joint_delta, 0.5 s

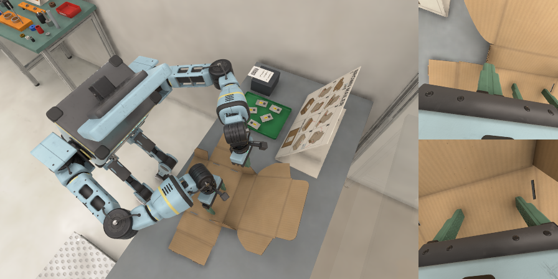R joints 120 12 -82 83 71 -88 60, 600 -9 837, 26 4 -96, 16 -99 0, 100. L joints 138 28 -94 82 88 -87 62, 638 159 928, 26 4 -96, 15 -99 0, 0. Torso joints 294. Base. Camera 814 -254 1864, -34 39 -86, 82 56 -7

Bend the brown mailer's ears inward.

R481502494492494521498501 L503588505693541474603501 T505 B500500500
